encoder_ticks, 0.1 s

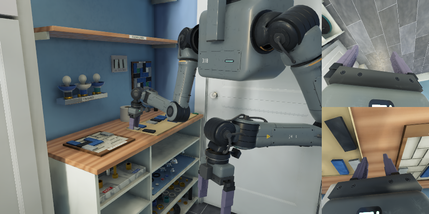R joints 11 -5 85 106 -47 -98 13, 201 -605 53, 10 -12 -99, 79 61 1, 45. L joints -28 16 -16 131 12 -95 9, 268 218 55, 9 5 -99, 2 100 5, 94. Torso joints 535. Base. Camera 677 685 465, -45 -87 -21, -89 46 0
2168,1995,3020,3258,1509,937,2196,45,1724,2227,1864,3534,2181,965,2151,94,535,0,0,2048

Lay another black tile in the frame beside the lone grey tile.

2196,1987,3123,3281,1496,924,2094,45,1724,2227,1864,3534,2181,965,2151,94,535,0,0,2048
